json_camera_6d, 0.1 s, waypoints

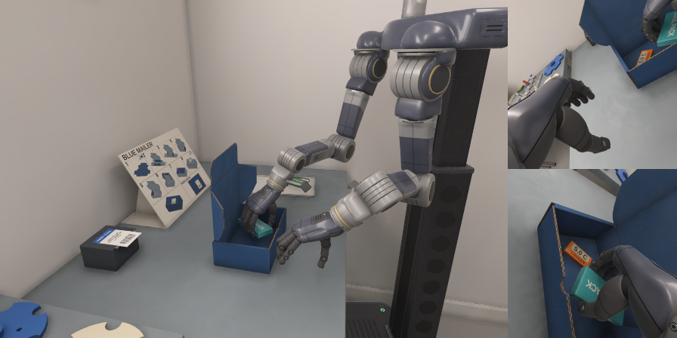R 22 187 1018, -4 90 44, -83 22 -52, 50, tips 14 12 124, 21 78 125, 3 78 125, -13 78 122, -28 74 109. L 114 208 759, -15 92 37, 97 20 -12, 72, tips 15 -3 125, 21 -90 126, 4 -91 125, -13 -92 121, -27 -93 108. Base. Camera 1388, -3 -94 -35
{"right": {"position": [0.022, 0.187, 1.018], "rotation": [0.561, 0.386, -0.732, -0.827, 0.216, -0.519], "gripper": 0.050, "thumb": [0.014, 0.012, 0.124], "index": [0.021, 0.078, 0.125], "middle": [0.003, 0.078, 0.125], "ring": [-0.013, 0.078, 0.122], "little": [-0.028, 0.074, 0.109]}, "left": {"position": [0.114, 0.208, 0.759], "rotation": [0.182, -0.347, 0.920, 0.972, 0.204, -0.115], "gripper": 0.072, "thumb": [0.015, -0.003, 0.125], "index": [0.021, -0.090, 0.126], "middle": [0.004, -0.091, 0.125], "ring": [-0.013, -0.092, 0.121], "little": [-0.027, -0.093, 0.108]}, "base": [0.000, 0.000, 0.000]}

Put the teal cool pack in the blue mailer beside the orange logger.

{"right": {"position": [0.022, 0.218, 1.029], "rotation": [0.561, 0.387, -0.732, -0.827, 0.212, -0.521], "gripper": 0.035, "thumb": [0.014, 0.040, 0.119], "index": [0.020, 0.063, 0.122], "middle": [0.004, 0.069, 0.123], "ring": [-0.012, 0.072, 0.121], "little": [-0.028, 0.074, 0.109]}, "left": {"position": [0.114, 0.209, 0.759], "rotation": [0.191, -0.344, 0.919, 0.971, 0.206, -0.124], "gripper": 0.072, "thumb": [0.015, -0.002, 0.125], "index": [0.021, -0.089, 0.126], "middle": [0.004, -0.091, 0.125], "ring": [-0.013, -0.092, 0.121], "little": [-0.027, -0.093, 0.108]}, "base": [0.000, -0.001, 0.000]}
